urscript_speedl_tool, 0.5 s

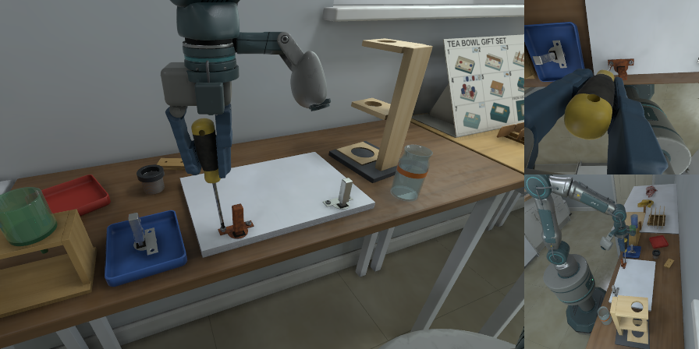R -64 224 377, 0 100 0, 100 0 5, 27. Base. Camera 378, 0 53 85, 100 -1 0

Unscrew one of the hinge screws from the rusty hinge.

speedl(in_tool([0.003, 0.002, 0.000, 0.00, 0.00, -0.69]), a=5)
rq_move(202)
set_base([0.000, 0.000, 0.000])
